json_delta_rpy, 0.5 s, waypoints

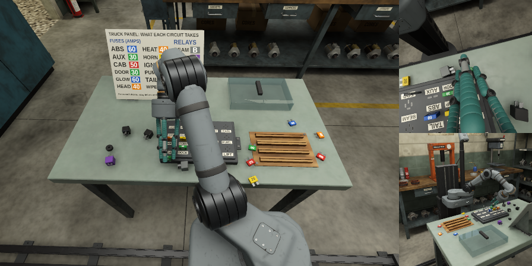R 340 298 59, -71 0 -70, -34 87 35, 35. Base. Head 2 54. Camera 13 171 646, 59 2 -81, 3 -100 0

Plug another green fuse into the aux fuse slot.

{"arm": {"position": {"x": 3.5, "y": -13.4, "z": 38.1}, "rotation": {"roll": 0.1, "pitch": -0.5, "yaw": 1.0}, "grip": 0.20}, "base": {"forward": 0.3, "left": -0.6, "turn_left": 0.0}, "head": {"pan": -0.1, "tilt": 0.0}}
